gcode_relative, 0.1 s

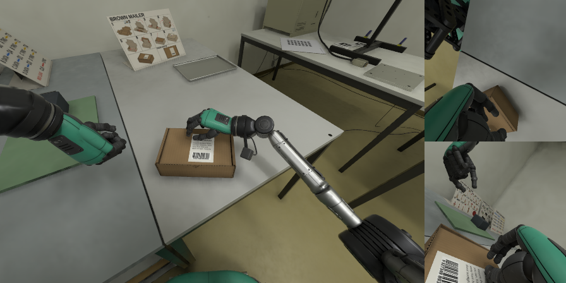R 559 36 813, 21 63 -74, 25 70 67, 9, tips 17 36 124, 23 59 126, 6 60 126, -10 40 66, -21 39 59. L 466 215 908, 84 -16 -52, 54 29 79, 11, tips 15 -28 124, 15 -66 126, 6 -43 74, -10 -40 66, -21 -39 60. Base. Head -3 34. Camera 196 -4 1183, 67 -4 -75, -5 -100 1

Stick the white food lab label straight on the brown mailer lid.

T1 G91 G1 X4.2 Y-5.8 Z0.5 A0.0 B0.0 C0.0 S20.3
